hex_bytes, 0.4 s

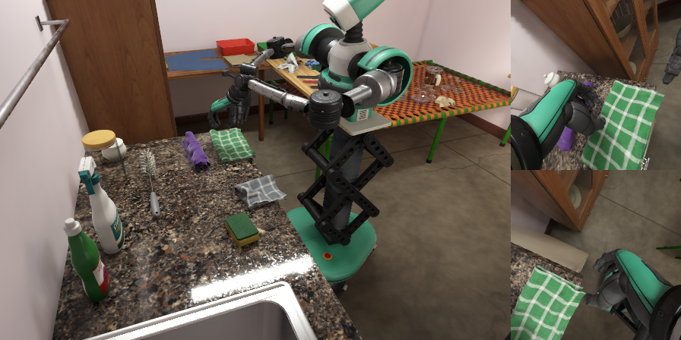R -86 655 1345, -8 71 -70, -25 67 70, 56, tips 14 11 124, 21 82 125, 4 83 125, -12 83 122, -28 85 109. L -134 594 1175, -2 100 2, 93 3 -36, 30, tips 15 -24 124, 21 -69 125, 4 -69 125, -13 -70 122, -28 -72 109. Base. Camera 826, -1 57 82, 100 1 0

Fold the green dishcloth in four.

7EE81181A80F86E7FE6A18008008008008008008008008008008008008008008008A072187D7F6802B35AF4800800800800800800800800800800800800800800800800800800
